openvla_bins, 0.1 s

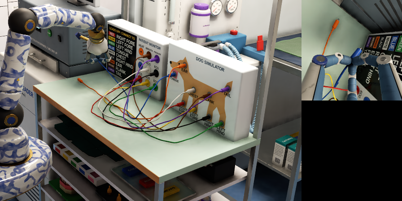R -226 -174 2152, -5 52 86, 82 -46 33, 3, tips 0 -10 133, 8 5 131, -8 6 134. Base. Camera 842, 5 -91 -40

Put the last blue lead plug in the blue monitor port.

136 130 124 129 140 133 0 128 128 128 128 128 128 128 128 128 128 128 128
